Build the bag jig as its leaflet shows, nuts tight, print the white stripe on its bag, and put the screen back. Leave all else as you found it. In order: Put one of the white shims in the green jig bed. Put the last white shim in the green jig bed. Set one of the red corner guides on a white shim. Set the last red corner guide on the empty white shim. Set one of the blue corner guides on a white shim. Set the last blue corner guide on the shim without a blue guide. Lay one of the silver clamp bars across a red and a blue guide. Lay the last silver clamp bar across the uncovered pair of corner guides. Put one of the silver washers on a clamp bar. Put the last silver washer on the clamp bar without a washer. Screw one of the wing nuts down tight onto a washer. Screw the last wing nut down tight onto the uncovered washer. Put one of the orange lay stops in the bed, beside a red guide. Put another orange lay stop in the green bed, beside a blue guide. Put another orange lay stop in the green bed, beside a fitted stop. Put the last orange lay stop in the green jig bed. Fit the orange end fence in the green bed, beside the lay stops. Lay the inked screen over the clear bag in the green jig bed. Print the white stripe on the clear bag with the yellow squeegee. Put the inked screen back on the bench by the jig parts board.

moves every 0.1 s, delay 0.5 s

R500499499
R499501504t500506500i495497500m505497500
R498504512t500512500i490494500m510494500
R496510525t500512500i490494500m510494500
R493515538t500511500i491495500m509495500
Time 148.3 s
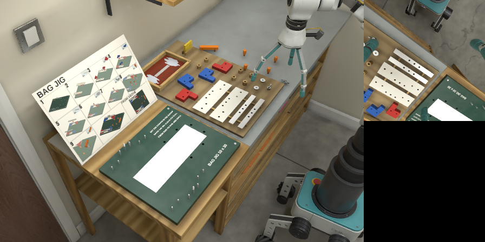C547 R587694478500600500451500413175t500404700i583548700m417548700e618635563

R492519548t500511500i490495500m510495500
R490521553t500511500i491495500m509495500
R490522555t500511500i491495500m509495500
R490522555t500511500i491494500m509494500
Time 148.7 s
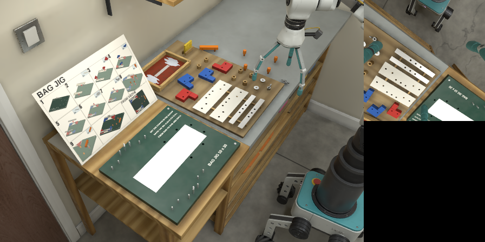C547 R586696481500600500451500413156t500415700i573542700m427542700e619637566

R490521555t500511500i491494500m509494500
R490521555t500511500i490494500m510494500
R490521554t500510500i490495500m510495500e532519523
R490521553i492496500m508496500
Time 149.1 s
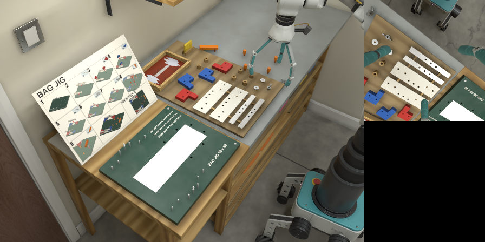C547 R583702497500600499451499413133t500428700i563537700m437537700e626643575

R492518546t500521498i474485497m526485497
R493514536t500501500i498499500m502499500
R496509523t500495500i505503500m495503500
hold
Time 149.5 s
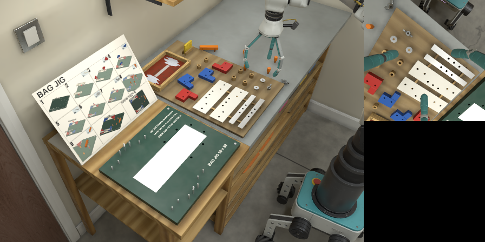C547 R579711519500600499451499413100t500444700i550528700m450528700e639654587

hold
R500499499
hold
hold
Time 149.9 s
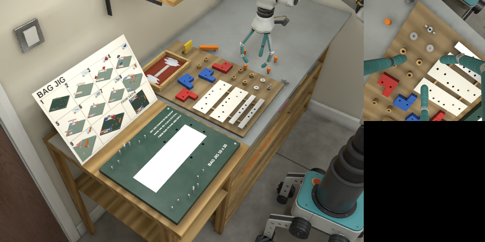C547 R576716533500600499451499413084t500450700i541524700m459524700e646658591

hold
hold
R500497497
hold
hold
R501499498
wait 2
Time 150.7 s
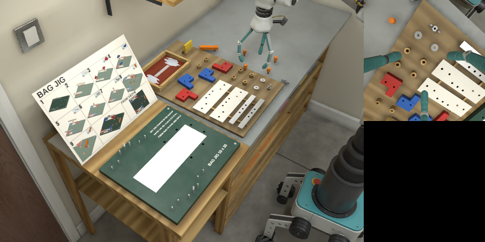C547 R576717534500600500451500413092t500447699i545526699m455526699e646658591

hold
R500498498
R500498496500501500500
R500497493500503500500
R501496489499504499500
R501495486499506499500
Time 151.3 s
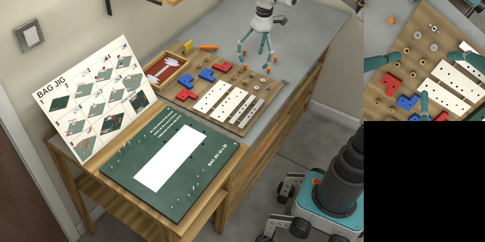C547 R576716534500600500451500413092t500447699i545526699m455526699e646658591

R502494482498507499500e492502496
R502493479498509499500e491503496
R503492476497511498500e490503495
R503491473497512498500e488503494
R503490470497514498500e487502493
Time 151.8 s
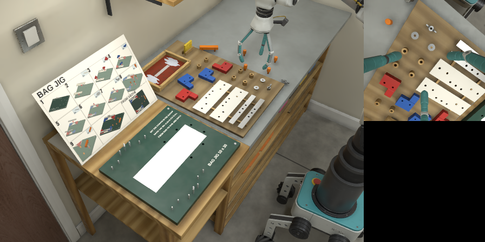C547 R576716532501600499448499415092t500447699i545526699m455526699e645658591

R501490467497515498500e485503492
R493492466495517502500e486506492
R478498473494515509500e491514496
R462505488495509517500e501517502
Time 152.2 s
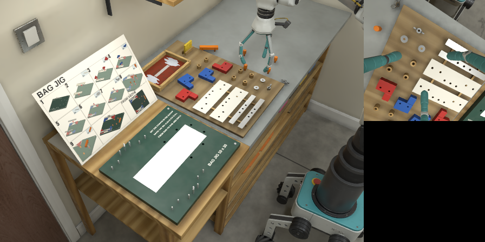C547 R577714525502600496439498421092t500447699i545526699m455526699e642658589

R453510505497502522500e510518507
R450510517500496525500e516518510
R451509523503492526500e521519513
R452506526506490528500e521519512
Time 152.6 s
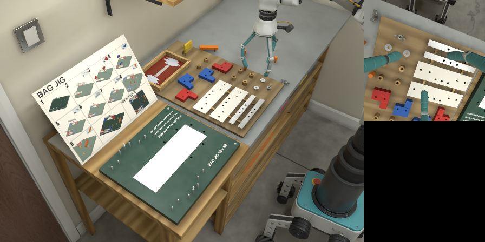C547 R575711512499600491424493435092t500447699i545526699m455526699e635659585

R454502527509488529500e523518512
R458498525512486530500e524519512
R462494524515484530500e525519511
R467492522518482530500e527519511
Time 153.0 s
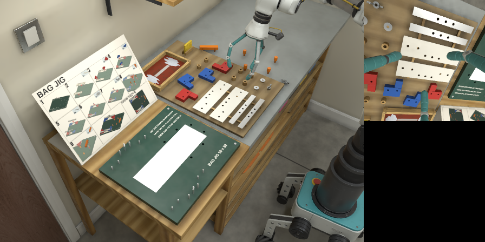C547 R556714516473596489429472435092t500447699i545526699m455526699e639665588

R473489518520480530500e528519510
R481487512523479529500e529519510
R488486506526477529500e530518509
R495485499528476528500e532518509
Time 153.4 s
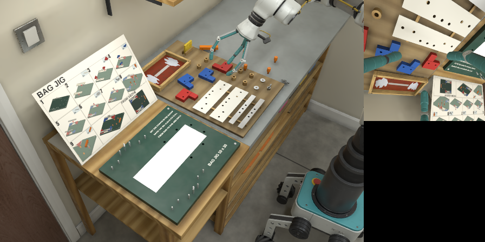C547 R539714526444582493453461421092t500447699i545526699m455526699e646671591

R503485491529475528500e534517508
R510484485525475528500e537515508
R514483481516476526500e540511508
R517481482502477520500e541506507
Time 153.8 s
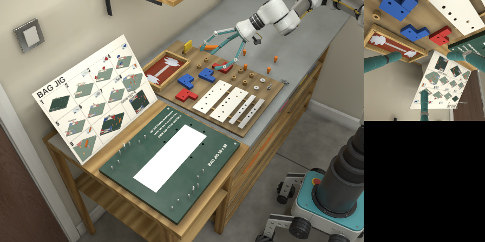C547 R530709531423563495482470406092t500447699i545526699m455526699e653675594

R517477484491479514500e538500506
R518473484486479509500e532495505
R520468480487477507500e524491504
R523465474492475506500
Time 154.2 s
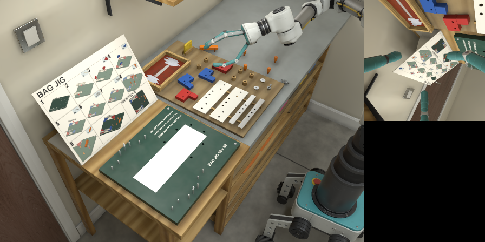C547 R530702527408535483519504402092t500447699i545526699m455526699e666681597

R528468470497472504500e509486502
R533474468502471501500e505484502
R536486473507472497500e504483502
R539499479511474493500e502484501
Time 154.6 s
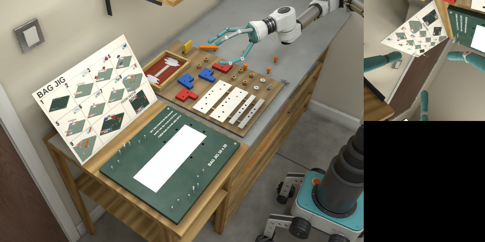C547 R537692520411518458543497410092t500447699i545526699m455526699e677680599

R540510488514477490500e504484501
R540519498517479487500e503484501
R539526509519483484500e502484500
R537530518521486482500e501486500
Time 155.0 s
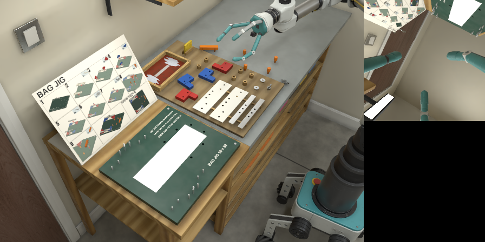C547 R547683510426515434566498425092t500447699i545526699m455526699e679675600

R536531526522490481500e503486500
R535533533524492481500e502487500
R533533538526494482500e499486499
R531533543528495483500e498488499
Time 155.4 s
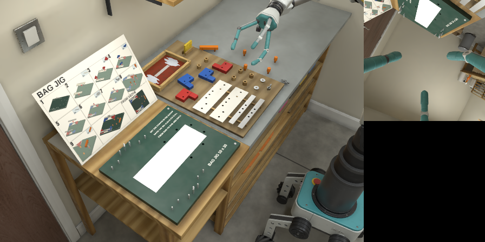C547 R564690506451538421585499447092t500447699i545526699m455526699e680668600

R528530546528497485500e498490499
R526526549528499486500e498491499
R523522550528500487500e499493500
R520516550527501489500e496494499
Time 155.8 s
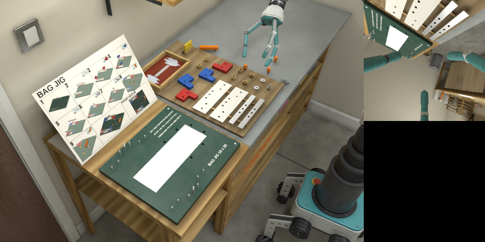C547 R575702516468563429589494454092t500447699i545526699m455526699e681664600

R517511547525502490500e496494499
R515507544522503491500e497494499
R513503540519504492500e497495499
R511501535517504493500e499498500
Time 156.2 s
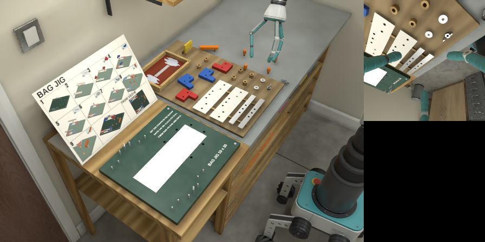C547 R586714534483587453589493455092t500447699i545526699m455526699e681661600

R510499530514504495500
R508498523512503496500
R506497517509503497500
R504497511506502498500
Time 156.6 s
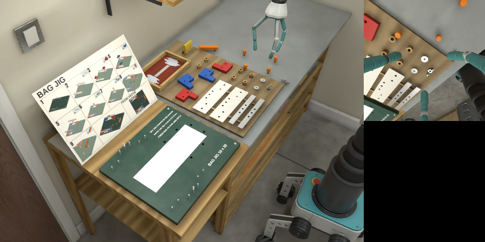C547 R593719553493598480587496451092t500447699i545526699m455526699e680658600

hold
hold
R501499499501500500500
hold
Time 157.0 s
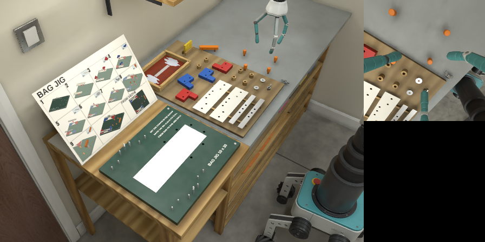C547 R596719565499600497584499446092t500447699i545526699m455526699e679657600

hold
hold
B501503500
B503510499
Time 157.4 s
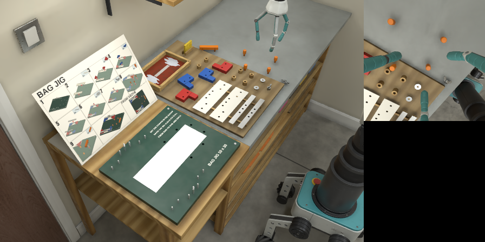C547 R597719567500600499584500445092t500447699i545526699m455526699e679656600

B506521498
B510532497
B513543497
B516551496
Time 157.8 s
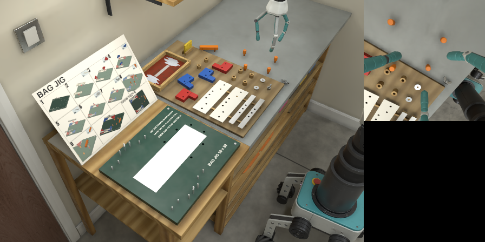C547 R597719567500600500584500445092t500447699i545526699m455526699e679656599

B518557496
B520562495
B521565495
B522567495
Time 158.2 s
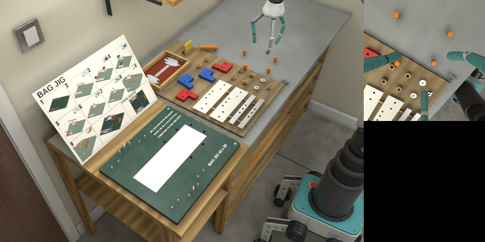C547 R591719562499600500583500445092t500447699i545526699m455526699e673656594

B522567495
B521566495
R501499500 B519563495
B518558496
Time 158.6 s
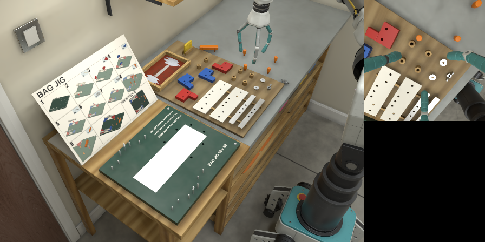C547 R571719542500600500582500443092t500447699i545526699m455526699e652656573

B516551496
B514542497
B510532498
B507522499
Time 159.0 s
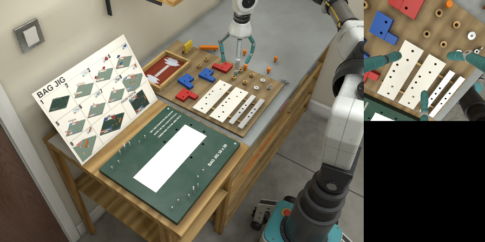C547 R551719524500600500582500442092t500447699i545526699m455526699e634656554

B504512499
hold
hold
hold
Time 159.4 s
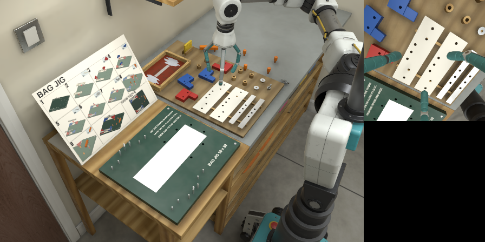C547 R538719512500600500581500442092t500447699i545526699m455526699e622656542

hold
hold
R499498497 B500500500
R500497497
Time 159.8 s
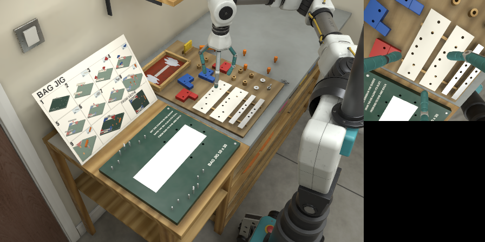C547 R536719511500600500581500441092t500447699i545526699m455526699e620656540

Re501504501
Re501509502
Re500513503
R500497499e499515503
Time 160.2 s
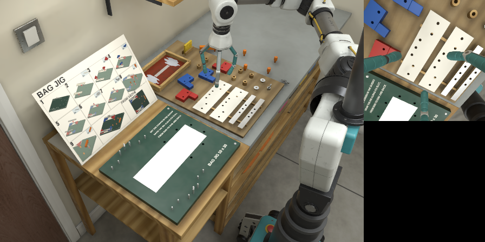C547 R536719511500600500581500441092t500447699i545526699m455526699e619656540

Re498516504
Re497518505
R500499499e496520505
R500500499e497520505
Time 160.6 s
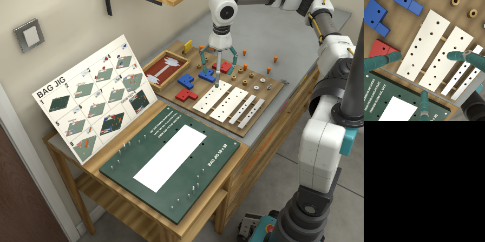C547 R536719511500600500581500441092t500447699i545526699m455526699e619657540

Re498516504
hold
R501499498e499508502
hold
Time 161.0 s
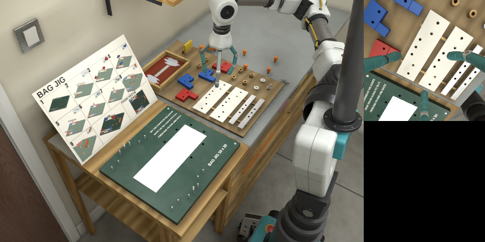C547 R536719511500600500581500441092t500447699i545526699m455526699e618664542

hold
hold
hold
R500499498
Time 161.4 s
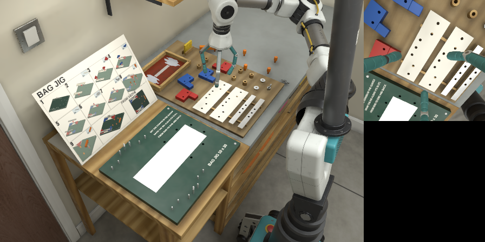C547 R536719511499600500581500441092t500447699i545526699m455526699e617667543

hold
R500504500
R501513502
R501524504
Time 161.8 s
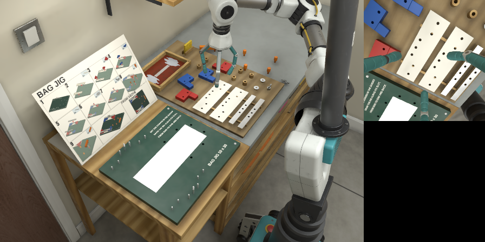C547 R536719511500600500581500441092t500447699i545526699m455526699e616668543

R501534502
R501537501
R501536499
R500526499
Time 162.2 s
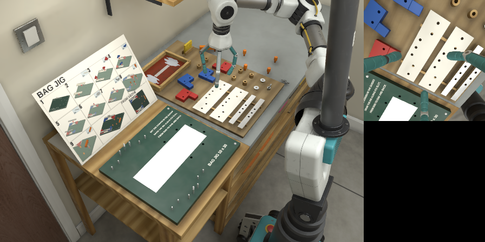C547 R536721512500600500581500441092t500447699i545526699m455526699e616669543

R500514498
hold
hold
hold
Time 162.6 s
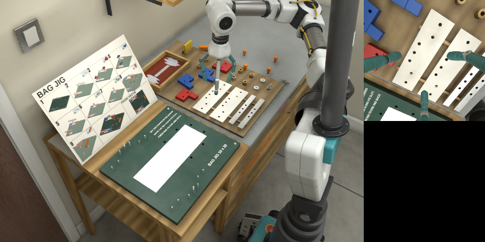C547 R536733513500600500581500441092t500447699i545526699m455526699e618674543

R501505499
R501512499500501500500
R501517499
R501518499e502504499
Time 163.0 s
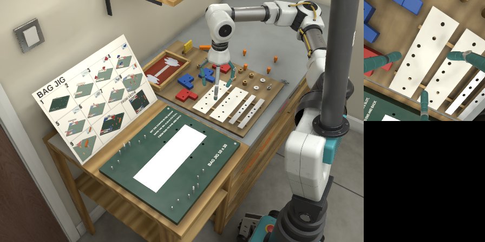C547 R536737513500600500581500441092t500447699i545526699m455526699e619675544

R501517498
R501515498
R501514498
R500511499
R500506499
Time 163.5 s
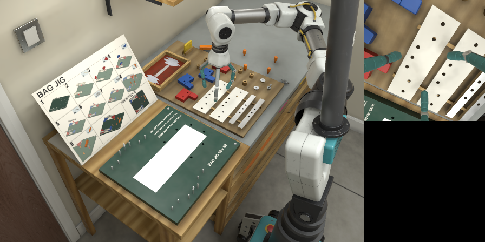C547 R536741513500600500581500441092t500447699i545526699m455526699e619677544

hold
hold
hold
hold
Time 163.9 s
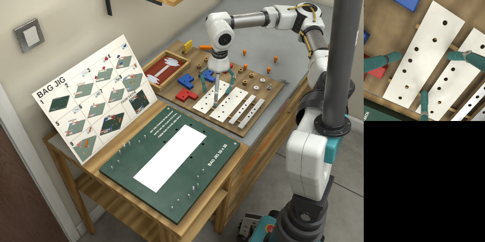C547 R537747513500600500580500441092t500447699i545526699m455526699e620678544

Rt500505500i496497500m504497500
hold
Rt500505500i496497500m504497500
Rt500501500i496498500m504498500
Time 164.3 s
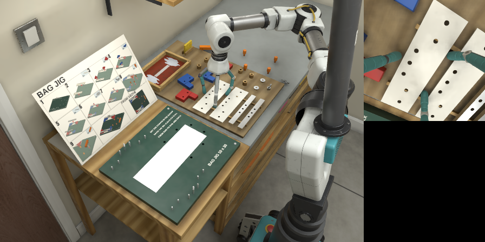C547 R536748513500600500580500441092t500447699i545526699m455526699e620678544

Ri496498500m504498500
Ri501500500m504497500
Ri502500500m504497500
Rm504497500
Ri498499500m501499500
Rt500506499i492496499m506496499
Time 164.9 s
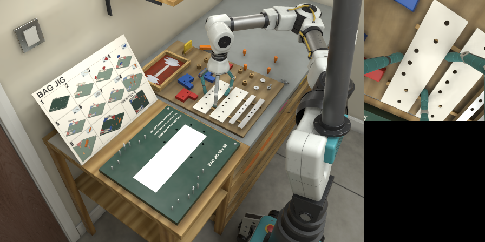C547 R536748513500600500580500441082t500451700i540523700m460524700e620678544

R500494499i492495499m507495499
R500486499t500507499i493495499m507495499
R500478499t500507500
R500474498
R499471497
R496468495
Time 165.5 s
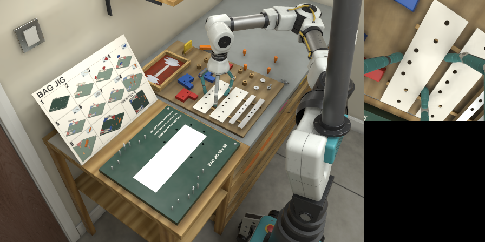C547 R537748513500600500580500441076t500452699i537523699m465522699e620678544

R486470486
R471477472e461486497
R456487458
R446494451
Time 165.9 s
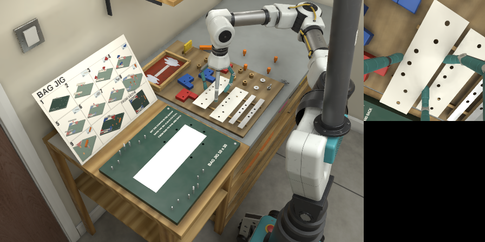C547 R536740512500600500581500441073t500452699i535522699m467522699e619676544

R443497447
R443499446
R443499446e430493474
R443499447e434492470
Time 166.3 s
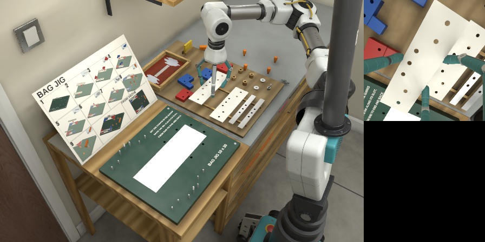C547 R528732505500600500581500441073t500452699i535522699m467522699e607671543

R443499447
R443499447500501501500
R443499446
R443499446
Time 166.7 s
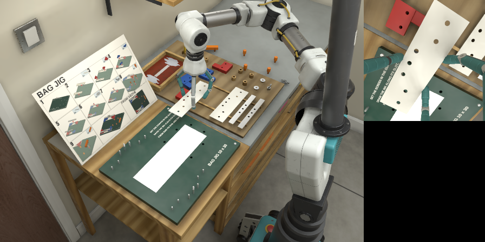C547 R508732487501600500580499441073t500452699i535522699m467522699e581669536

R443499446
R443499447
R444500448
R446501450
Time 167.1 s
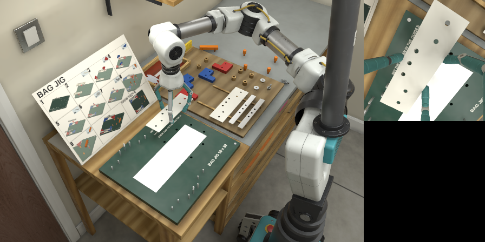C547 R488732469501600500580499440073t500452699i535522699m467522699e559666522

R456505458
R471512472
R486514486
R496510495
